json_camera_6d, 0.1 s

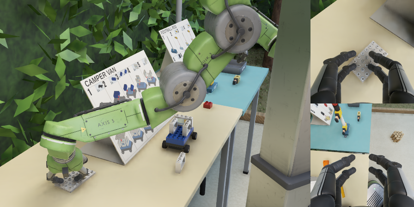R 307 -186 1343, 19 53 82, 94 14 -31, 32, tips 18 -24 147, 18 24 147, -18 24 147, -18 -24 146. L -257 206 1011, -14 51 85, 97 -8 21, 29, tips 18 23 147, 18 -23 147, -18 -22 146, -18 22 146. Base. Camera 629, 0 -92 -40
{"right": {"position": [0.307, -0.186, 1.343], "rotation": [0.282, -0.834, 0.475, 0.940, 0.142, -0.310], "gripper": 0.032, "thumb": [0.018, -0.024, 0.147], "index": [0.018, 0.024, 0.147], "middle": [-0.018, 0.024, 0.147], "ring": [-0.018, -0.024, 0.146]}, "left": {"position": [-0.257, 0.206, 1.011], "rotation": [-0.178, -0.854, 0.489, 0.975, -0.084, 0.208], "gripper": 0.029, "thumb": [0.018, 0.023, 0.147], "index": [0.018, -0.023, 0.147], "middle": [-0.018, -0.022, 0.146], "ring": [-0.018, 0.022, 0.146]}, "base": [0.000, 0.000, 0.000]}

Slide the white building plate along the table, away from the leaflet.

{"right": {"position": [0.304, -0.186, 1.342], "rotation": [0.275, -0.835, 0.477, 0.943, 0.138, -0.303], "gripper": 0.040, "thumb": [0.018, -0.030, 0.147], "index": [0.018, 0.029, 0.147], "middle": [-0.018, 0.029, 0.147], "ring": [-0.018, -0.029, 0.146]}, "left": {"position": [-0.256, 0.205, 1.011], "rotation": [-0.177, -0.853, 0.490, 0.975, -0.085, 0.205], "gripper": 0.029, "thumb": [0.018, 0.022, 0.146], "index": [0.018, -0.023, 0.147], "middle": [-0.018, -0.023, 0.147], "ring": [-0.018, 0.026, 0.147]}, "base": [0.000, 0.000, 0.000]}
